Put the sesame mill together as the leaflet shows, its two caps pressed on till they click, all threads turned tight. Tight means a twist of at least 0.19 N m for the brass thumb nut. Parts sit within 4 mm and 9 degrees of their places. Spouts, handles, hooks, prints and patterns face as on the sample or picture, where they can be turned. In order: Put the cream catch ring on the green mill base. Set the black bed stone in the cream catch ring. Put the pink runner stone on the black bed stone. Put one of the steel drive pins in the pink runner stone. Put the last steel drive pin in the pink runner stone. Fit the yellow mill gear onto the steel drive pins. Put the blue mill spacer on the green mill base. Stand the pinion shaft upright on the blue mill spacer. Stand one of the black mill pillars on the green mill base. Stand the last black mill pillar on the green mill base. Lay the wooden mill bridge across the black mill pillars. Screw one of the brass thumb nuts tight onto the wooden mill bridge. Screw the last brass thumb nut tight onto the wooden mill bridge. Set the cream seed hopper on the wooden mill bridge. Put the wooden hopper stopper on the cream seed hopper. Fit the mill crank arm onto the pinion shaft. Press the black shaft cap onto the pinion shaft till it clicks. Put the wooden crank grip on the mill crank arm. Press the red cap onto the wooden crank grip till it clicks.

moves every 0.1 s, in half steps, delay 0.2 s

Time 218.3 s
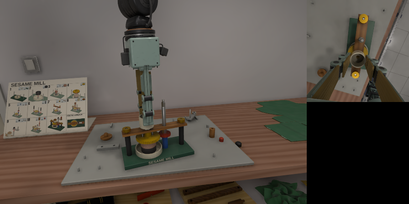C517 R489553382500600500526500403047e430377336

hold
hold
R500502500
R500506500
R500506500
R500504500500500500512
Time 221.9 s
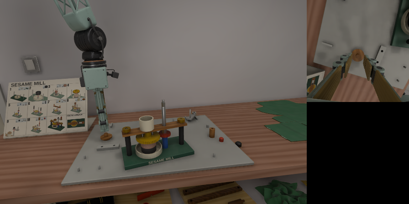C517 R442573415500600500526500403039e412385367

R502534501
R500536500
R500530500
R500520500
R500508500
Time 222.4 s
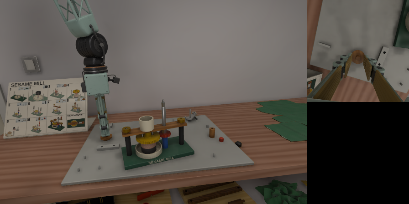C517 R442579415500600500526500403039e415389371

hold
hold
R500500500500500500473
hold
hold
hold
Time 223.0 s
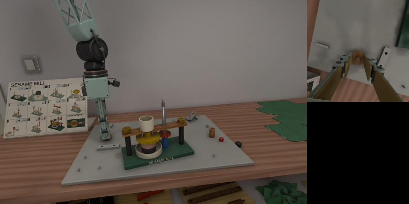C517 R442582415500600500526500403039e415390372

hold
hold
hold
R500500500500500500496
R500498500
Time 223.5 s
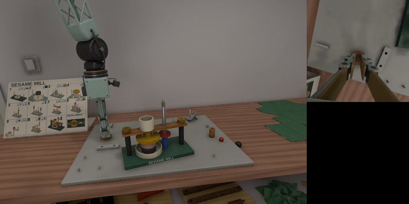C517 R442582415500600500526500403015e415390372

R500488500
R500474500
R507452495
R518434489
R536424476
R551424465
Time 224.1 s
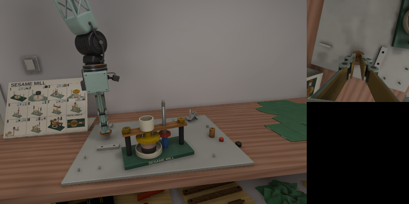C517 R443574415500600500526500403015e413387368

R563430457
R567436452
R571444450
R574446450
R578452448
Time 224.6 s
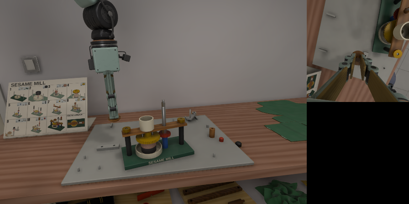C517 R458554404499600501526502403015e414376350

R578456446
R579464447
R577470447
R569484453
R555498460
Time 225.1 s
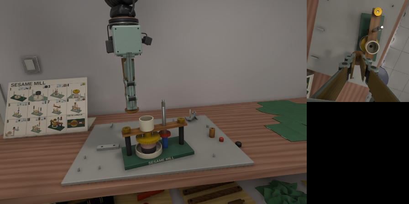C517 R479542390499600501526502403015e419371336

R536510476
R518514489
R505512497
hold
hold
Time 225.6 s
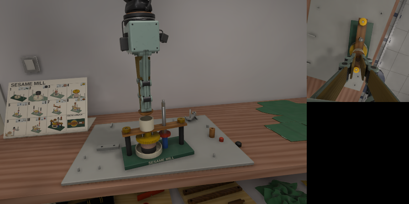C517 R490542382499600500526501403015e425373332

hold
R498508499
R498516499
R500518500
R500514500
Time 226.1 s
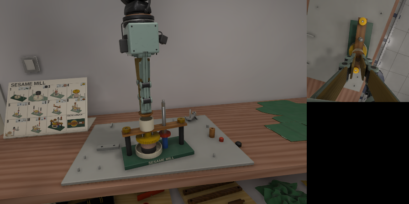C517 R489544382500600500526500403015e426373332

R500512500
R500510500
hold
hold
hold
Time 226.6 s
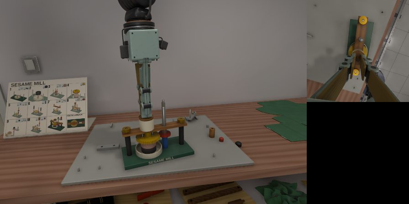C517 R489547382500600500526500403015e428375334

R500504500
R500510500
R500514500
R500514500
R500518500
R500522500
R500524500
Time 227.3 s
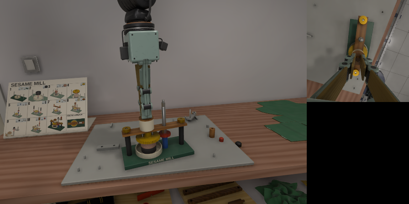C517 R489548382500600500526500403015e428375334

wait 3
R500514500
R500508500
R500504500
R500500500
hold
R498500499500500500512
hold
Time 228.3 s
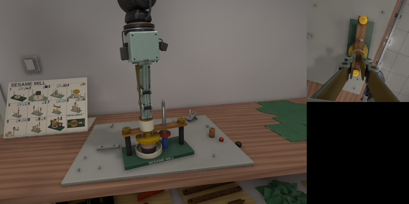C517 R489548382500600500526500403015e428375334

hold
R500500500
R500498500
R500488500
R502474501500502500500
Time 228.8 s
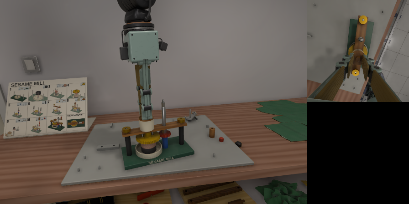C517 R489548382500600500526500403027e428375334

R502450504500512500500
R506434508500524500500
R519432524500536500500
R533446544500546500517
R546470563499554502500
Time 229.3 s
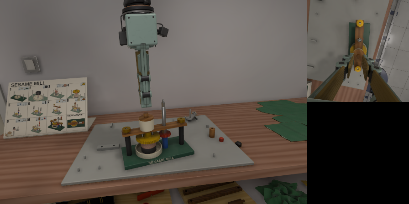C517 R490536383500600500514500401027e423371331

R554492572499558502500
R560510577500558500500
R559520576501558498500
R557526575503558497500
R557532575503558497500
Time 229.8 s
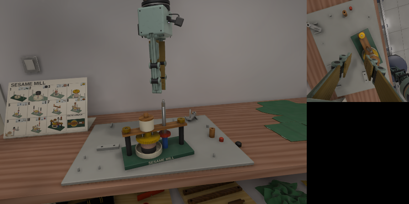C517 R504531401499600499462499407044e429377339

R556538574503558497500
R556542574503558497500
R554542572503558497500
R554544572504558495500
R553548571504558495500
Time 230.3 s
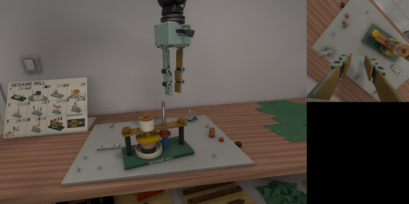C517 R519539421499600498419498441044e442393354

R554550569504558495500
R552552568503558497500
R551554567503558497500
R551558567504558495500
R549558566504556495500
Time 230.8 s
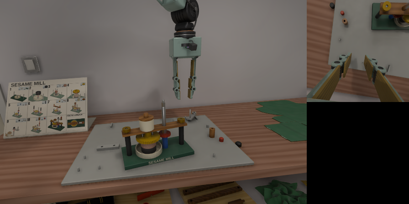C517 R533551439498600498400498493044e454414368

R545558562504554495500
R538558554504550495500
R530552542504540495500
R524544531503532497500
R514532517503522497500
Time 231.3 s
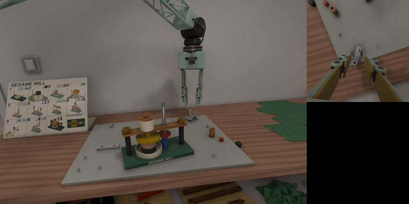C517 R545566455499600498409500542044e464439379

R506522508503514497500
R503510503
R502504501
hold
hold
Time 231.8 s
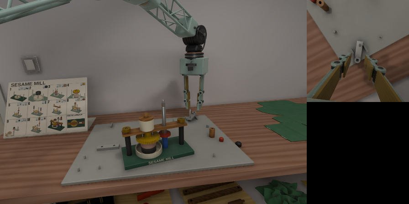C517 R548572458500600499416500555044e467448383

hold
R500512500
R499522502503500500500
R499534502
R500536500
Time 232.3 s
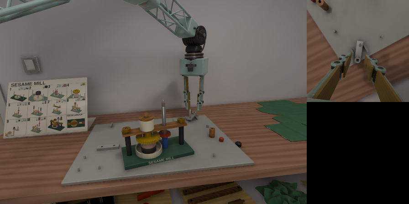C517 R548573458500600500416500555044e467448383

R500530500
R500520500
R500508500
R500504500500500500474
hold
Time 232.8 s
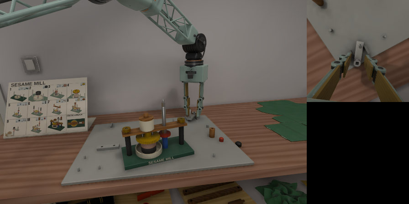C517 R548581458500600501416500555044e468451383

hold
hold
hold
hold
hold
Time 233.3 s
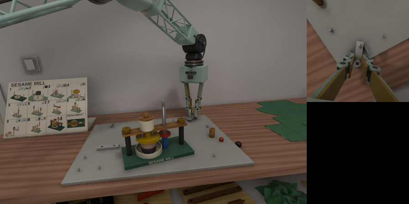C517 R548581458500600501416500555022e468451383

R500500500500500500495
R500498500
R500488500
R500474500500496500500
R498454496500482500500
R493442489500466500500
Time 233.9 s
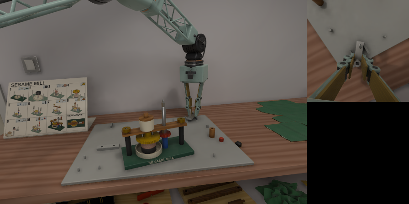C517 R548580458500600501416500555021e468450383

R485434477500452500500
R480436465499442502500
R477440456497438500500
R472446453497438500500
R470450448497438503500
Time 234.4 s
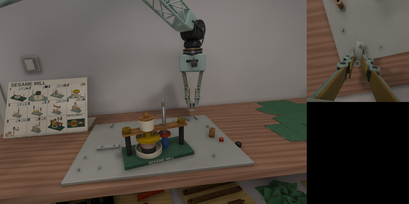C517 R545565454501600502402501522021e464436378

R470452446497438503500
R469456444496438502500
R466458442496438502500
R467460440496438502500
R468462439497440503500
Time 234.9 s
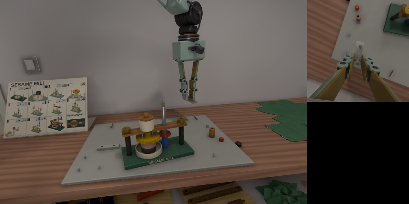C517 R537552440501600502407502463021e456416367

R465464439496440502500
R465468439496438502500
R464468438496438502500
R465470436496438502500
R465470436496438502500
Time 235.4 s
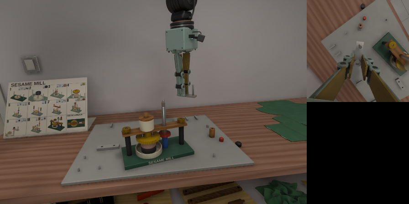C517 R527542423502600502444502417021e448399355

R465472436495438503500
R465474436496438505500
R465476436497438503500
R465478436496440502500
R464480438496442502500
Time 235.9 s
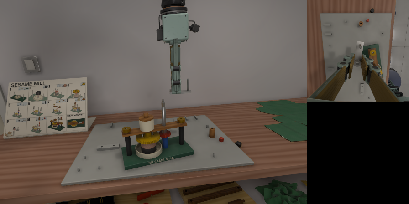C517 R517534406501600501500501400021e439385343

R470488446496450502500
R477494456497460503500
R485502471497472503500
R491506482497482500500
R497504495497492500500
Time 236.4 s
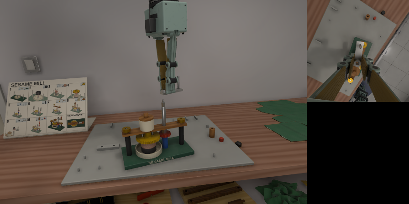C517 R509530390500600501549501413021e431376333

R498500499
hold
hold
R500510500
R500518500
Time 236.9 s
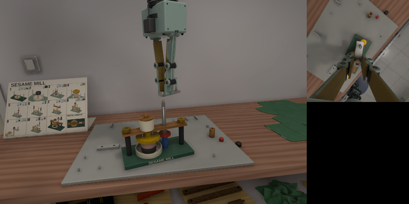C517 R507531388500600500556500417021e431376333

R500520500503500500500
R500516500
R500516500
R500516500
R500514500
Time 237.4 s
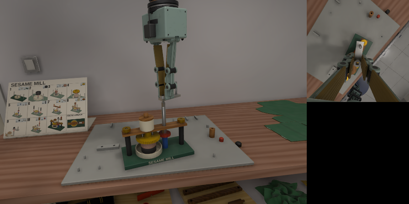C517 R507535388500600501556501417021e432377333

R500510500
R500506500
R500502500
hold
hold
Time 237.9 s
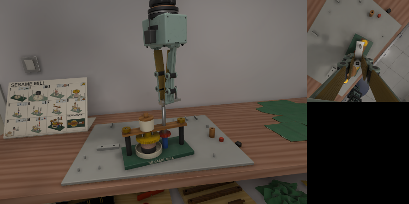C517 R507538388500600501555501417021e434378334

R500500500500504500500
R500500500500508500500
R501502498500514500500
R500502497500518500500
R500502497500520500500
R501502498500522500500
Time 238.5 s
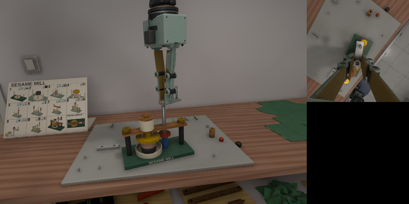C517 R507538388500600501550501414021e434378334

R501504498500522500500
R501504498500520500500
R500502497500520500500
R500502497500520500500
R501502498500516500500
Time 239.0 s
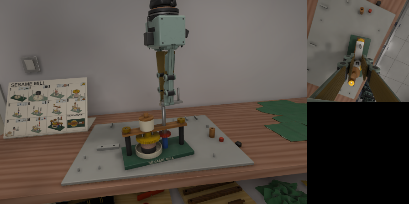C517 R508539387500600501532501405021e434378334

R501504498500512500500
R501506498
R500506500500502500512
R500504500
hold
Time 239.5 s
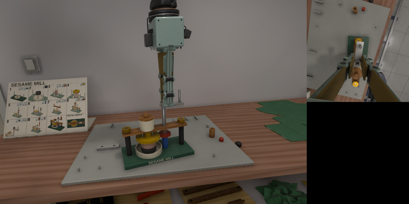C517 R508540387500600501519501402021e435379334

R500504500
hold
hold
R500498500
R500488500
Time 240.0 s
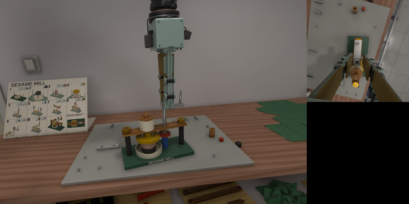C517 R508541387500600501519501402034e435379334

R500472500
R502446501
R507428501500502500500
R523426501
R544442504499502502511
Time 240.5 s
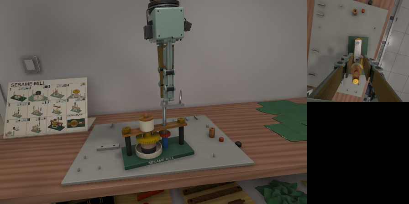C517 R508532387500600501519501402034e432377332

R573472507
R593502508
R601532507500502500500
R600546509
R597556506500502497500
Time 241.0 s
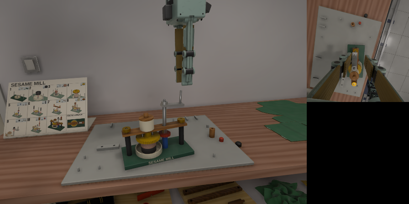C517 R525523388499600500517500402044e437379332

R594564507
R590572508501502496500
R589574507
R583578508501502496500
R579582506
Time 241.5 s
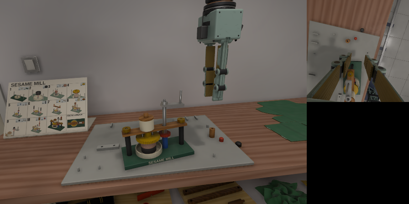C517 R550539390498600500516500401044e459398338

R574588505502502494500
R570590504502504494500
R559588505
R549586505
R534574503
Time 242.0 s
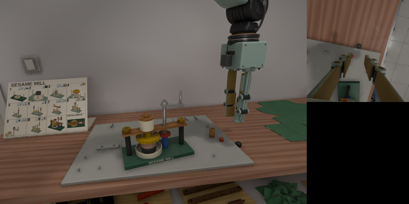C517 R570561392498600499513500401044e477421343

R523560501501502496500
R511542499
R506528500
R500514500
hold
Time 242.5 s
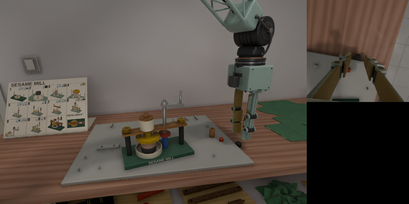C517 R577577392499600499512500401044e486435345

hold
hold
R501510498
R501520498
R500532500
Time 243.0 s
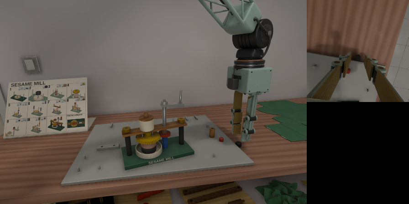C517 R577578392500600500512500401044e486435345

R500536500
R500530500501500498500
R500518500
hold
hold
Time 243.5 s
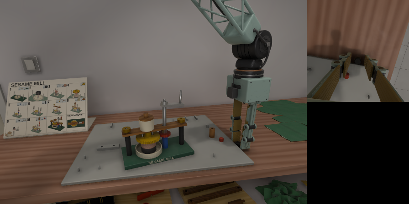C517 R577586392500600500512500401044e488439346

R500500500
R500500500500500500474
hold
hold
hold
hold
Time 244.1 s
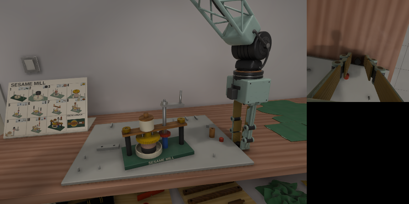C517 R577587392500600500512500401036e488439346

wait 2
R500500500500500500496
R500494500
R500480500
R497456500
R493432499499498502500
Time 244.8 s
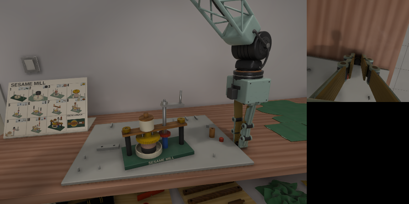C517 R577586392500600500512500401021e488439346

R483412499499496502500
R469404497
R453400497499496502500
R443404496
R436410495499496504500
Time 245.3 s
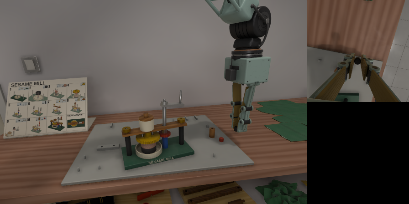C517 R573567392501600501514500401021e481426344

R430416496499496504500
R423420495499496504500
R417424495497496503500
R416428494496496505500
R410434494498496506500
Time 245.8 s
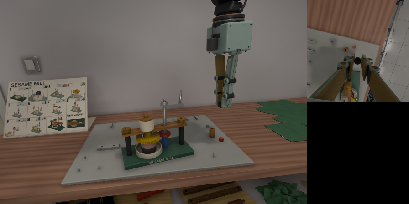C517 R555543391502600501518501402021e463402339

R406440493498496506500
R403446494499496504500
R400458494499496504500
R400474494498496506500
R413496494498496506500
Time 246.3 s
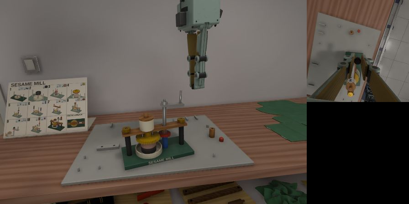C517 R531525389502600501522500402021e442383333

R436522495498496506500
R461536496
R483534499
R494522500
hold
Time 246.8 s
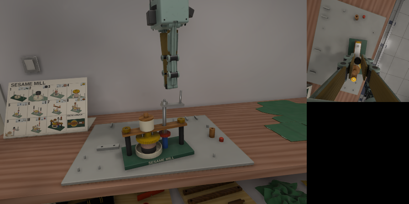C517 R511526387501600500525500403021e430375331

hold
hold
R490510499501498498500
R483518499
R486522501
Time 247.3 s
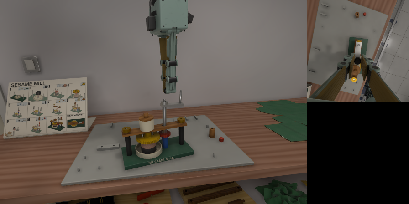C517 R510529387500600500525500403021e432376332

R494522500
R497520500
R500514500
R500506500
hold
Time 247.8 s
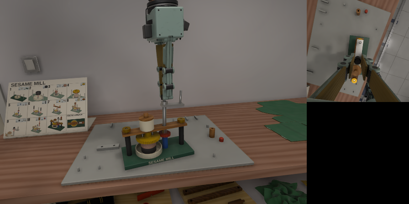C517 R507534387500600500526500403021e432376333

hold
hold
hold
R500502500
R500504500500500500510
R500504500500500500509
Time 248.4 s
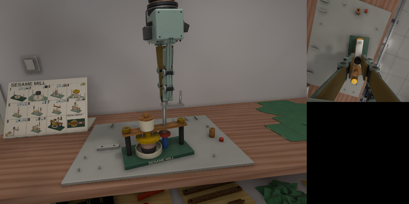C517 R507535387500600500526500403021e432377333

hold
hold
R500498500
R497490500
R494482498
R491482498
